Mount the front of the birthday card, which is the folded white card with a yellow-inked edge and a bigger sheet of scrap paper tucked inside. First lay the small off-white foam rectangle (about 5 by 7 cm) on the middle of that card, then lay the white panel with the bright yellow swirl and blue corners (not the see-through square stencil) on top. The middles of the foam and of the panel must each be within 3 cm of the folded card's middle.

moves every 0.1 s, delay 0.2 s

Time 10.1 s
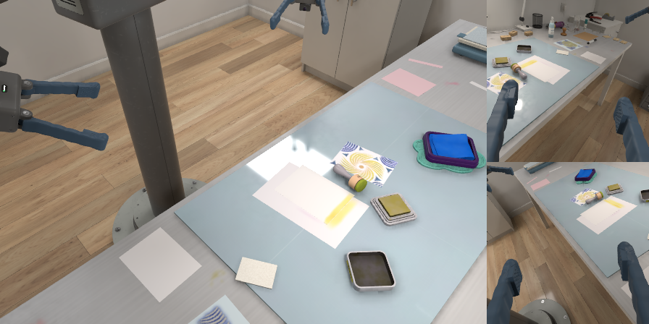C543 R433597388582546535533512406124e314586413 L532605492477526406403500524124e500594622

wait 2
R503499501500500499500
R506496501501499496500
R511493502502498493500
R516490502502498491500e507507495
R521486503502498488500e509507493
R526483502503498486500e511509491
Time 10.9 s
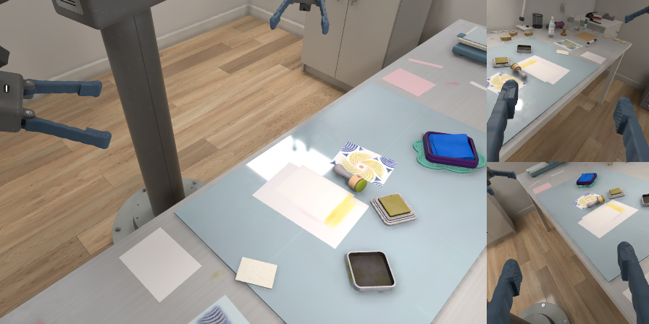C543 R436596388584541537535511407124e316588412 L532605492477526406403500524124e500594622

R529480501504498483500e515512490
R532476500505499481500e518514488
R534474498506500480500e520515488
R537472495506501479500e522515486
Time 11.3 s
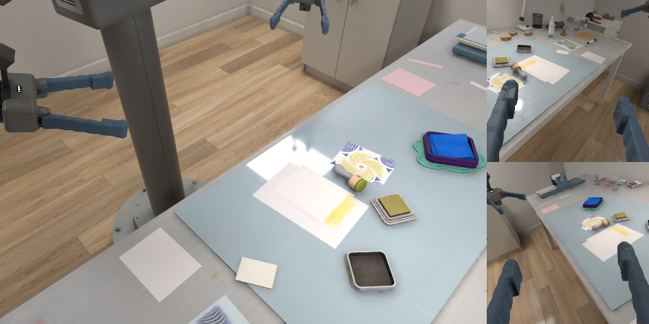C543 R445590389588524540539509408124e320591408 L532605492477526406403500524124e500594622

R539471492507502479500e525514484
R540471489508504479500e527513483
R542472485509506481500e528512482
R544476481510508483500e530510481
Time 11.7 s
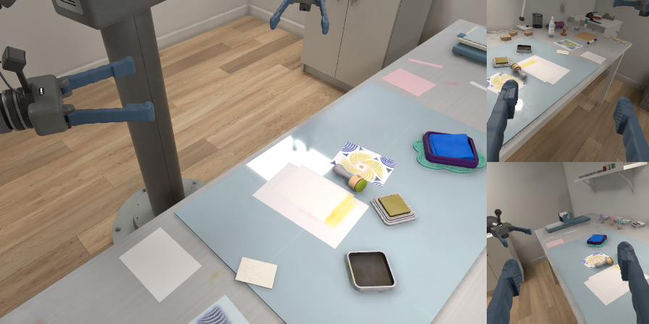C543 R456581388591502541541506409124e327595404 L532605492477526406403500524124e500594622

R546480478510509486500e532508480
R547487474510511489500e533505479
R549493472510512493500e534502479
R551502471510513497500e534499478
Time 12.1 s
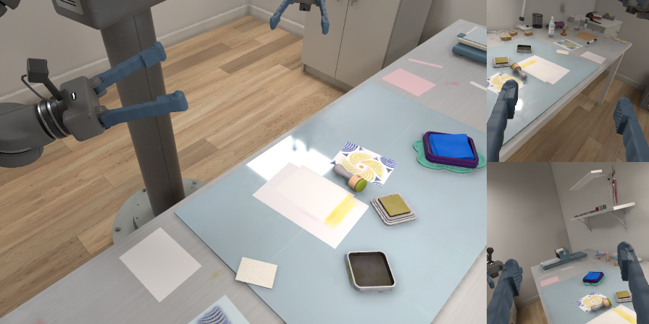C543 R472572382592478533535508407124e337598397 L532605492477526406403500524124e500594622

R552510471509513501500e534495478
R552520471508514506500e533492478
R550528472506514510500e532488478
R548537474505513514500e530485479
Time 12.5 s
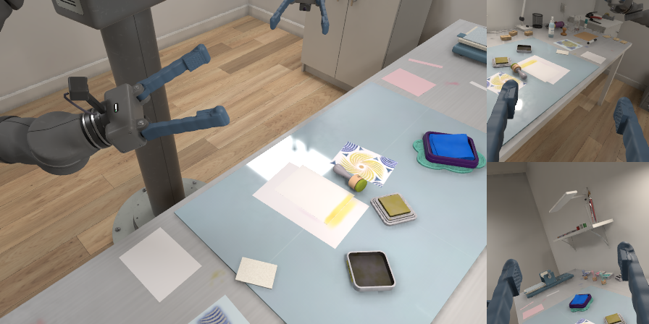C543 R489572372594469517523517404124e350598389 L532605492477526406403500524124e500594622

R543544476503512518500e529482479
R538550477502511521500e527480480
R530553478500510523500
R523556479498508525500
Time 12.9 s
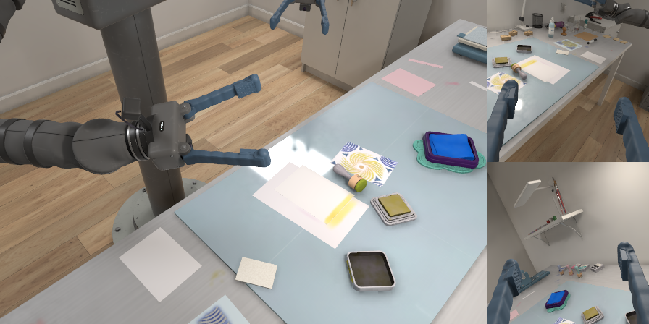C543 R507583363598482500505525403124e361594381 L532605492477526406403500524124e500594622

R515556480497507526500e520475484
R507555480497506526500e518474485
R500553481497505526500e515475487
R493549481497504525500e513475488
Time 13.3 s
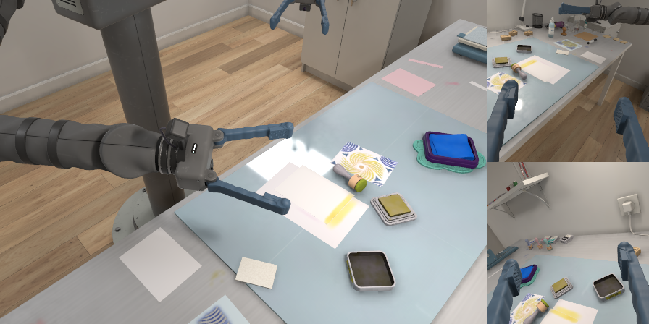C543 R516602355599510490488523403124e369586375 L532605492477526406403500524124e500594622

R488544482496503524500e512476490
R485540483497502522500e510478491
R483535484497501521500
R481529485498501519500
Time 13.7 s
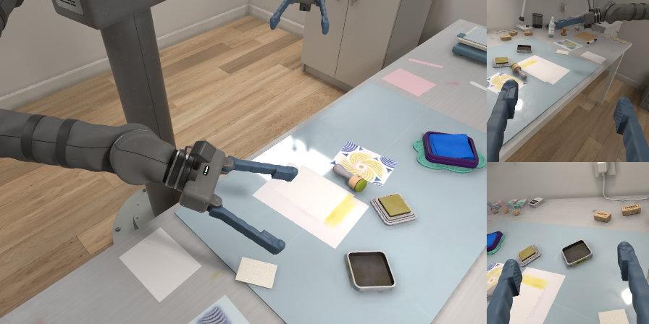C543 R515620349591538484477514404124e374578371 L532605492477526406403500524124e500594622

R481524487498501516500
R483519489498500513500e504486496
R486515491499500511500e504488497
R489511493499500509500e503490497
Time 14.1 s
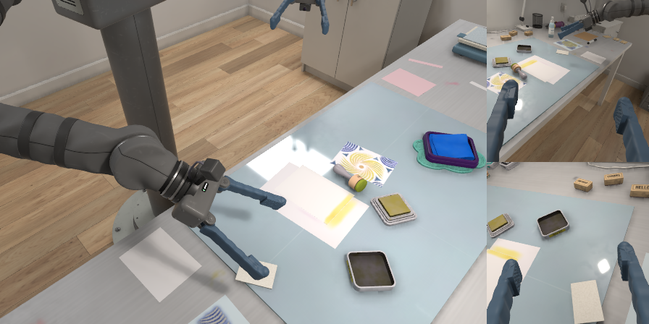C543 R508631343580557481474505404124e377572369 L532605492477526406403500524124e500594622

R492507496e502494498
R496504498500500503500
hold
hold
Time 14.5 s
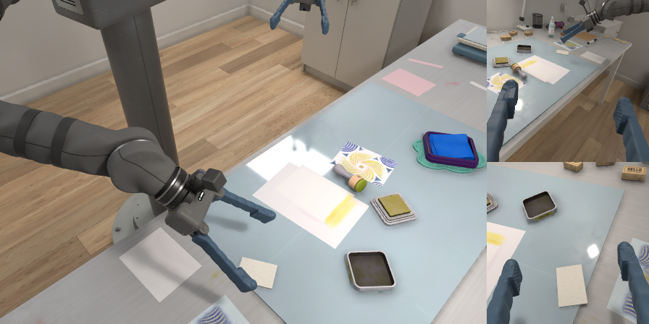C543 R504635340573565480474500404124e378569368 L532605492477526406403500524124e500594622

hold
R506507500500500502460 L505501491491488499488
R512514499501500504460 L510501483481475499475
R518524499502501506460 L516502473470463506500e425567480
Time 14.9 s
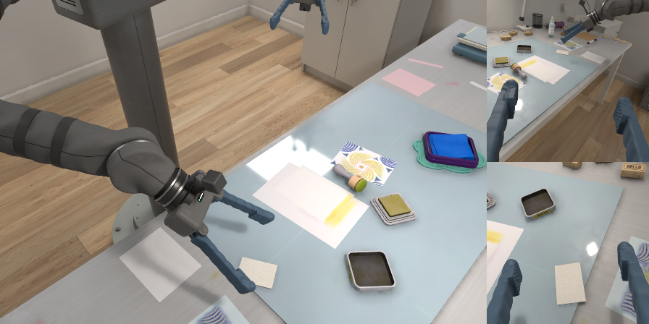C543 R504636340572566480474500404124e378568368 L532605492477526406403500524124e500594622

R519530497502501508460 L520501469465457514463e419572462
R516530498502501507460 L523504465465458521500e422572441
R511525498501500506460 L524506464468462525500e424569420
R505517499501500504460 L525509461471467527485e429560402
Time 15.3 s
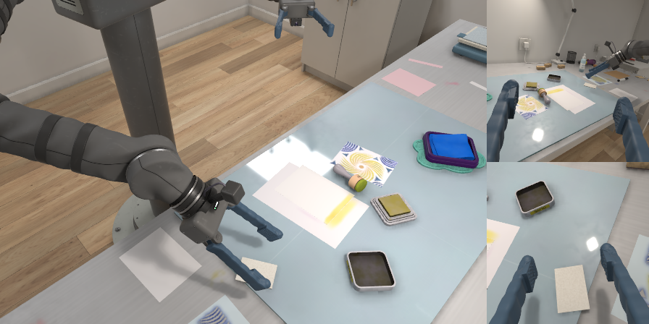C543 R509643340568571481473500404084e387570369 L537605484512497401401497489115e479614615

R503510499500500502467 L525511456474470528500e433547387
L525513450479476527488
L524512446487485523500
R500500500 L524512445495492519488
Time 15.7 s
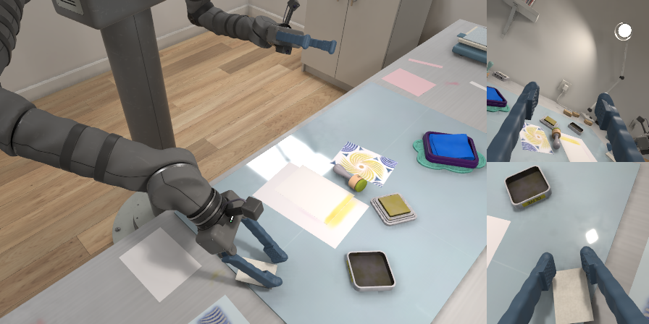C543 R512650339564575482473500404023e394573370 L546608471556474421420458458074e454636584

L524513446503497517500
L523515446511499515488e578497485
L524516447519501512500e588490486
L523519448528502510494e589482478
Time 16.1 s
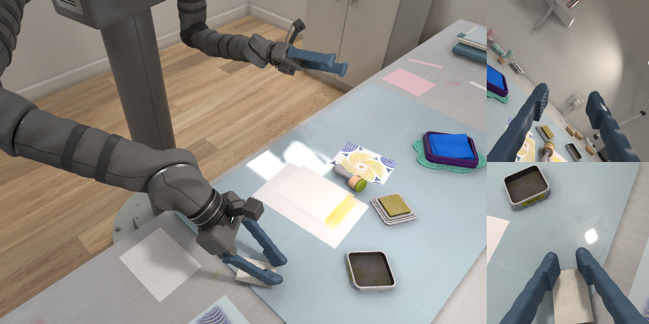C543 R512650339564575482473500404022e394573370 L555612449572485433442434452045e463640559

L523523449537503508500e587474467
L522529452545505507500e581467455
L522535456553509506500e572459443
L520541462555512508500e558454433
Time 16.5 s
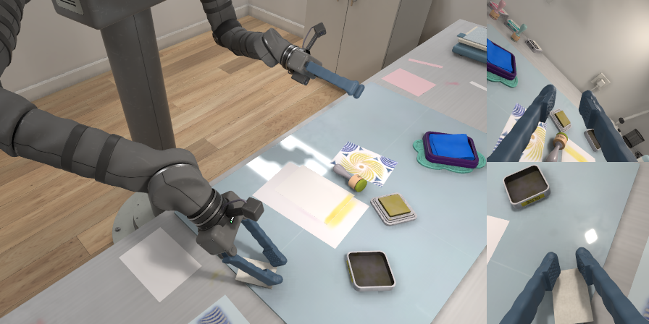C543 R512650339564575482473500404022e394573370 L562618433572511431447444436032e486635552

L518546468553512511500
L514548475542510512500
L511546482526505510500
L509541489512501507500
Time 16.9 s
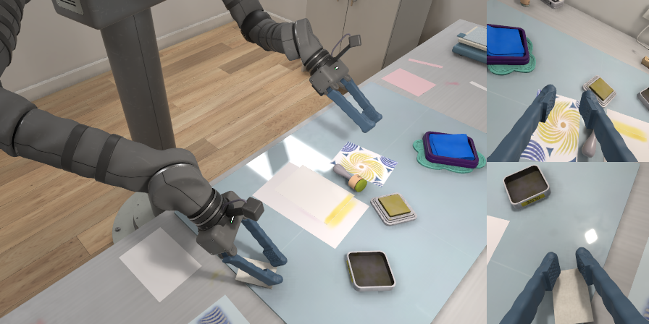C543 R512650339564575482473500404022e394573370 L570632419562556446442487420032e507621531

L507534493
L505524495
L503513498
L501505500500500500500
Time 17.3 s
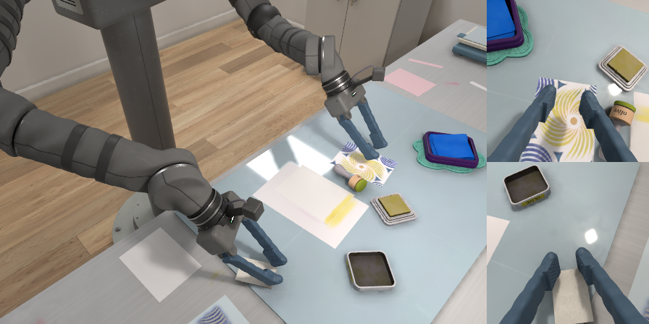C543 R512650339564575482473500404022e394573370 L574648413554573459439500420032e511612518

hold
hold
R500501500 L500501500
R500503500 L500503500
R500506500 L499506500
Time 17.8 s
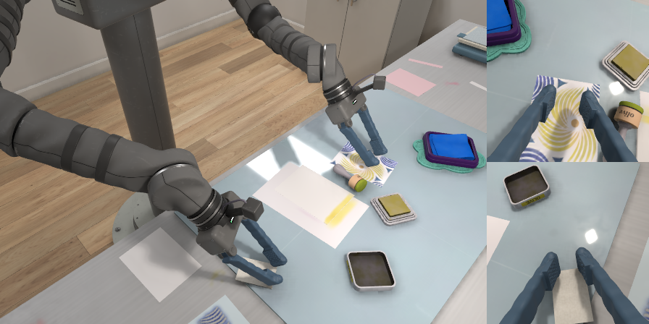C543 R512650339564575482473500404022e394573370 L575650413554573459439500420032e511612518

R500507500 L499507501
R500507500 L498507501
R500507500 L499507501
R500507500 L499507500
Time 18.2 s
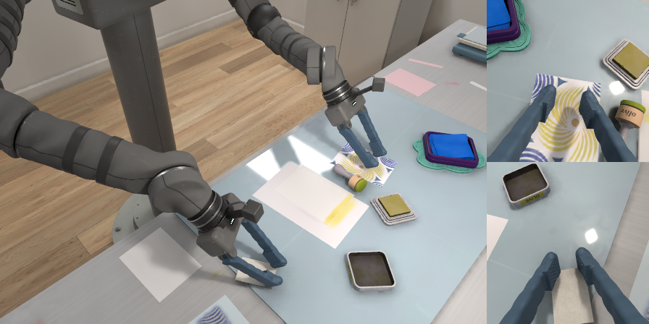C543 R512651339564575482473500404022e394574370 L575651413554573459439500420032e511613518

R500507500 L500507500
R500507500 L500507500
R500507500 L500507500
R500500500 L500500500
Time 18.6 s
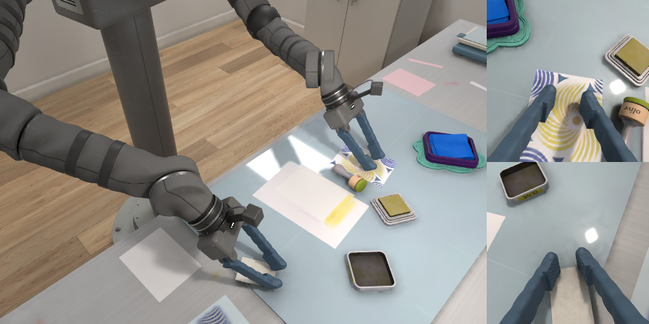C543 R512654339564575482473500404022e395575370 L574654413554573459439500420032e510613518

hold
hold
hold
hold
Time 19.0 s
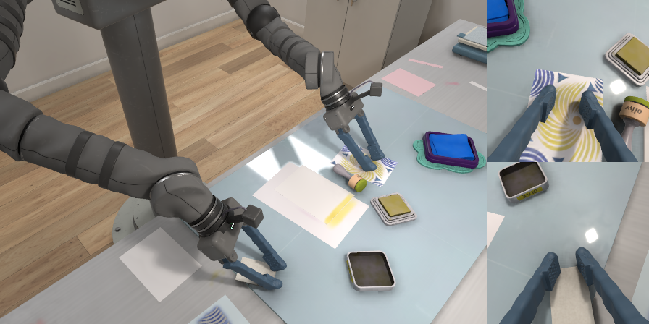C543 R512654339564575482473500404022e395575370 L574654413554573459439500420032e510613518

hold
R500503500 L500503500
R499505501500501500500 L499505501
R493506506501506501500 L495505505
R486506514501512501500 L490506511501500501500
R502500499500500500500 L501500499500500500500
hold
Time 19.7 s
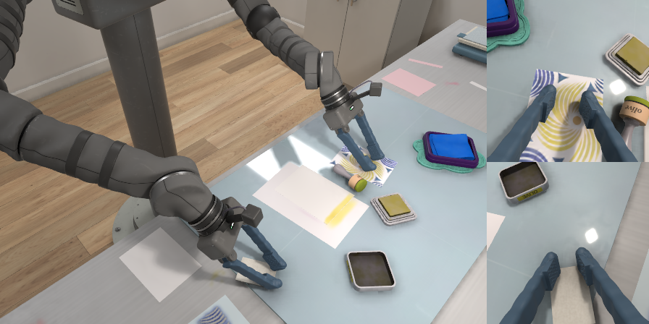C543 R511654339564574482472500404022e394575370 L574654414554573458439500420032e510614520

hold
R501500500
hold
L500501500
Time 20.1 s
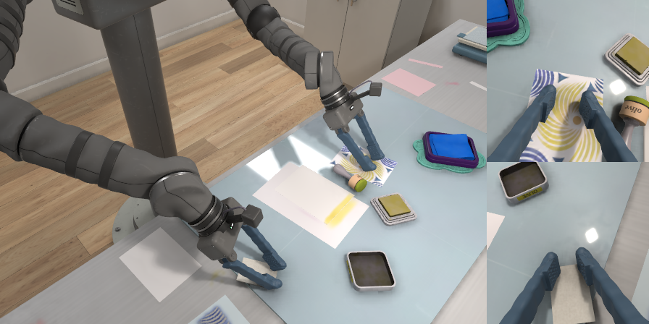C543 R512654340564574482473500404022e395575370 L574654413554573459439500420032e510613519

R500502499 L500503500
R500503500 L500505500
R498504502 L499505502
R497503504 L497505504
R495503506 L496505506
R495503507 L495505506
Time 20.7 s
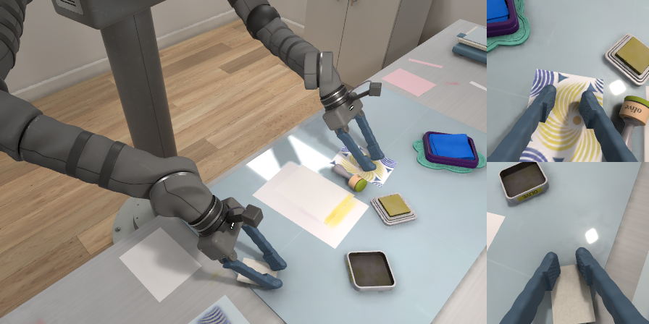C543 R512654340565574482473500404022e395575370 L574654413554573458439500421032e510613519

R495504506 L495505506
R495504506 L495505506
hold
L498505503
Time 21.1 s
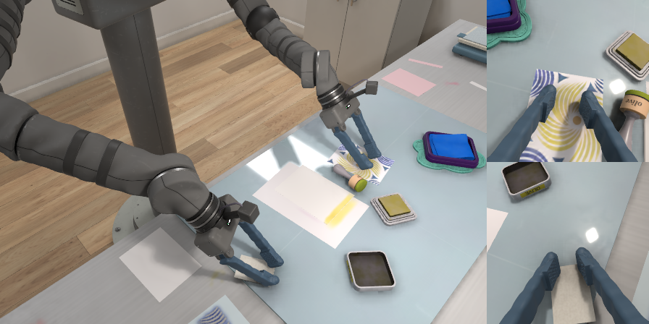C543 R510654341565574481472500404022e393575370 L573654415555573458439500421032e510615521

hold
hold
R497503503500502501500 L498505503
R495503506500503501500 L497505505501500501500
R491504510500505501500 L494505508
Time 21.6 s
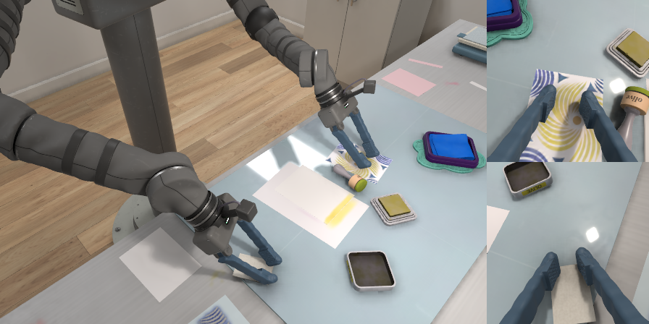C543 R510654342565574481472500404022e392575370 L572654416555573458439500421032e509616522

R487504513501507501500 L491505511
R483504517501509501500 L488505514501500501500
R481504521501511502500 L485505517502500502500
R479504523501513502500 L484505519
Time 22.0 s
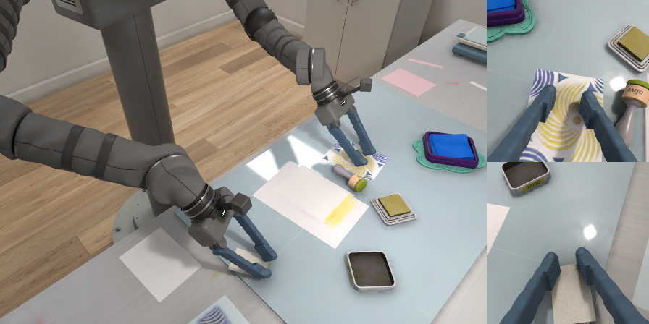C543 R507654345563574477466500406022e389576370 L570654418554573458439500421032e509617524

R477504524501514502500 L483505520502500502500
R476504525501514502500 L483505520502502502500
R476504525501514502500 L482505520502503502500
R476504525501515502500 L481505520502504502500
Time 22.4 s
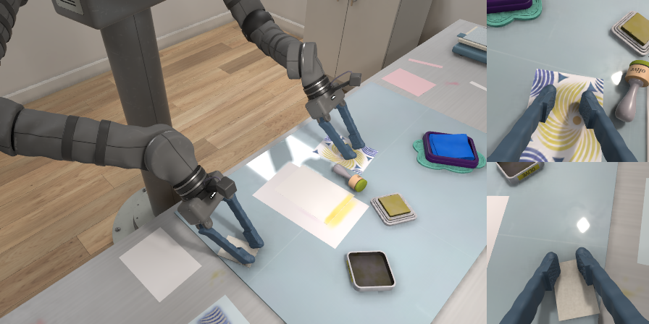C543 R500654353558575468452500412022e384578371 L564654424553574459439500421032e507621529

R476504525501515502500 L482505520502504501500e492511521
R475504526502515502500 L481505520502504502500
R476504526502514502500 L482505520502504502500
R476504526502514502500 L482505521502504502500
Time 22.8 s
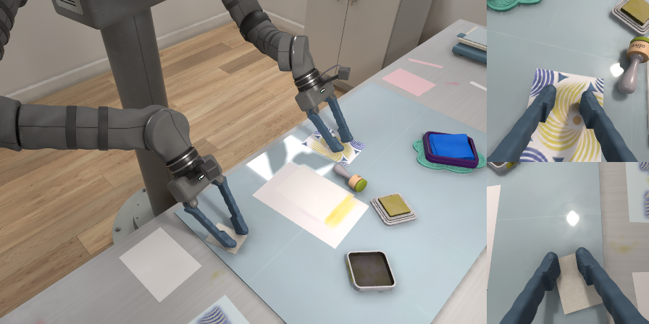C543 R492654361551576459438500422022e380581372 L558654431550575458435500424032e505624536

R476504526502514502500 L482505520502505501500
R475504526502515502500 L482505520502505501500
R476504526502515502500 L481505519502505502500
R477504525502514501500 L483505519502504502500
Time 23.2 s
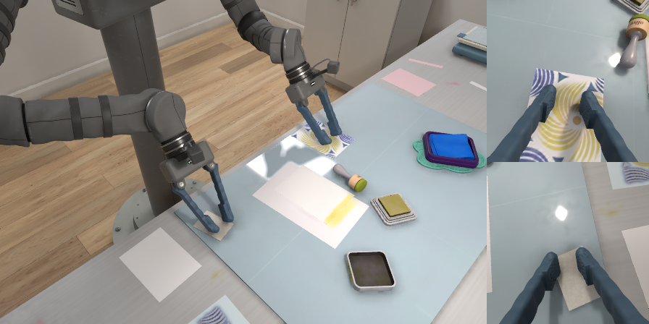C543 R483654370541577452424500435022e379585374 L551654438546577456431500428032e503627546

R479504522502512501500 L484505517502504502500
R483504518501510501500 L488505514
R488504513501507501500 L491505510501502501500
R493504508501505501500 L495505506
